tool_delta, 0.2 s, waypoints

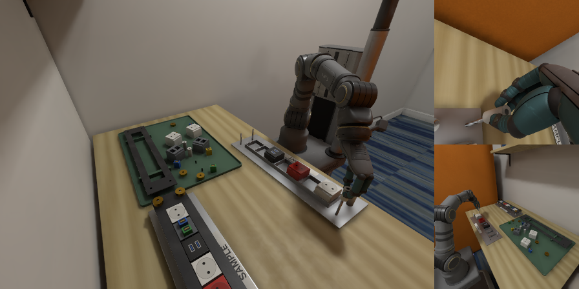R 295 355 330, -3 100 0, -16 0 -99, 8, tips 13 28 104, 18 48 105, 3 49 106. Base. Camera 453, -2 55 83, 100 3 0

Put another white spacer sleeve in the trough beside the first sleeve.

R501500507499495500492t500508499i500498499m500495498 B500500500
